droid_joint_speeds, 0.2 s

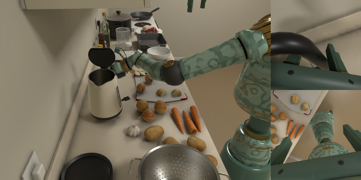R joints 126 6 -97 78 -95 116 -148, 413 15 465, 0 0 -100, 0 -100 0, 110. L joints 57 35 -65 65 22 -78 79, 666 412 158, 67 57 -48, 38 -81 -44, 46. Torso joints 490. Camera -111 1002 676, 58 -62 -53, -73 -68 0

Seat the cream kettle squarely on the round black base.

[0.00, 0.01, 0.00, 0.01, 0.00, 0.00, 0.00, 0.00, -0.24, 0.59, 0.22, 0.66, 0.16, -0.22, 0.07, 0.65, 0.000]
